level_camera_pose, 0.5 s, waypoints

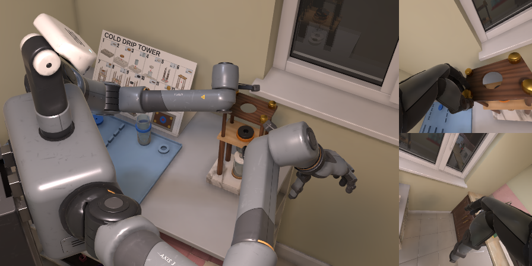R 286 920 732, 0 100 0, 92 0 40, 96, tips 17 -13 122, 29 106 123, 6 107 125, -18 107 121. L 122 1153 1239, 1 100 0, -1 0 -100, 27, tips 17 -25 124, 25 -69 125, 6 -69 125, -13 -40 66. Base. Camera 2315, 2 72 69, 100 -3 0
R572730433500600500592500540096t500500500i500500500m500500500r500500500 L530788560501600500499500400027t500500500i500500500m500500500r500500500 B500500500

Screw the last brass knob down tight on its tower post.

R571730433500600500592500540096 L530789560500600500497500400015t500494500i499507500m500506500r500500499
